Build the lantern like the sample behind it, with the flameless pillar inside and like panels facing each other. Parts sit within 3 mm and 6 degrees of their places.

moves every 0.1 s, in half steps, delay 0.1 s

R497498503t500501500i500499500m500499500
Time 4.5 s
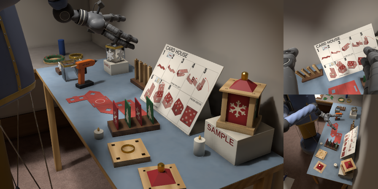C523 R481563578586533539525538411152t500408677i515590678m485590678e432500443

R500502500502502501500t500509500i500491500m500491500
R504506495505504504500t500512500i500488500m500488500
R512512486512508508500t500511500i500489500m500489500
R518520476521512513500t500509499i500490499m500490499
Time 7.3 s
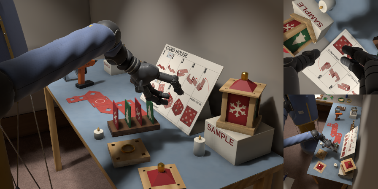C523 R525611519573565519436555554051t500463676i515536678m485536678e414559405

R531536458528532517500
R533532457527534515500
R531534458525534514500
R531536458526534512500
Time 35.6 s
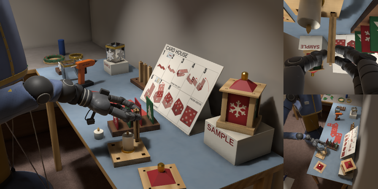C523 R490624508585545526472500596013t500482676i515518678m485518678e326615432

R500506503
R497508503
R499506502
R499506502
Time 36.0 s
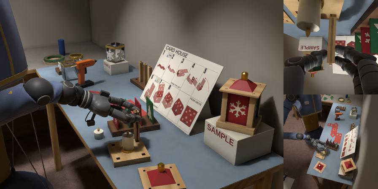C523 R490626508585545526472499596013t500482676i515518678m485518678e325616433

R500506503
R499506502
R497504503
hold
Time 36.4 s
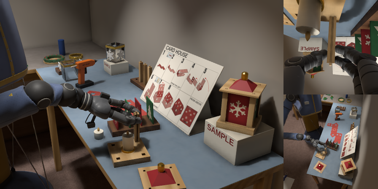C523 R490627508585545526472500596013t500482676i515518678m485518678e325617433

hold
R500498503
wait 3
R499498502
hold
hold
R499498502t500505499i500496499m500495499
Rt500500499i500499500m500499500
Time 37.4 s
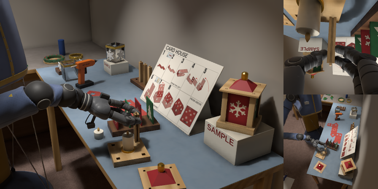C523 R490627508585545526472500596013t500482676i515518678m485518678e324617433

Rt500498500i500501500m500502500
Rt500497500i500503500m500503500
Rt500497500i500504500m500504500
Rt500494500i500507500m500506500
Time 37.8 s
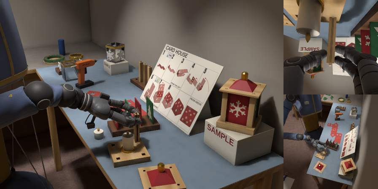C523 R490628507585545526472499596017t500480676i515519678m485519678e324617433

Ri500505500
Rt500496500
Rt500498500
hold
